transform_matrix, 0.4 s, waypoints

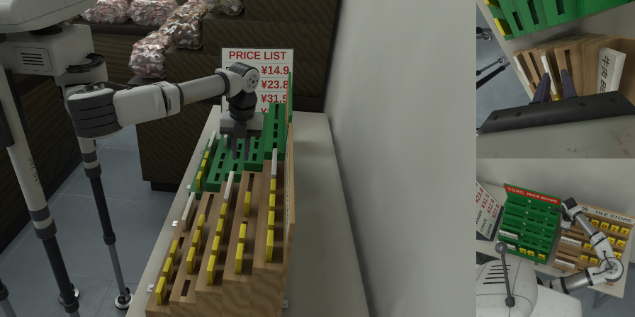R 685 -41 245, 1 0 -100, 100 0 1, 22. Base. Camera 761 -900 783, -8 84 -54, 99 11 3
matrix: 0.000 1.000 0.008 0.685 1.000 0.000 -0.003 -0.041 -0.003 0.008 -1.000 0.245; gripper: 0.022
base: 0.000 0.000 0.000

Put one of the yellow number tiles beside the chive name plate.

matrix: 0.000 1.000 0.007 0.717 1.000 0.000 -0.007 -0.177 -0.007 0.007 -1.000 0.257
